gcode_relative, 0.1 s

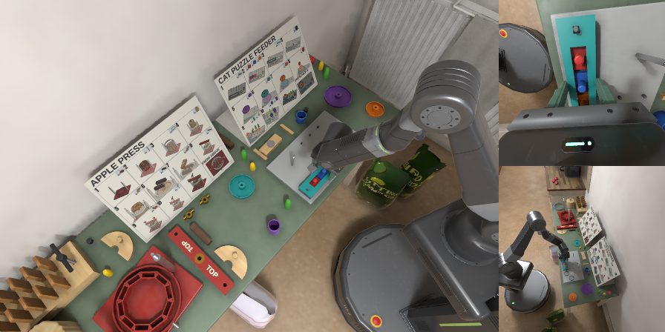R 450 253 43, 0 0 -100, 92 39 0, 53. Base. Camera 90 665 1068, 43 -16 -89, -40 -91 -3

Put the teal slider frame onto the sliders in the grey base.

G91 G1 X0.0 Y0.0 Z0.0 A0.0 B0.0 C0.0 S67.9
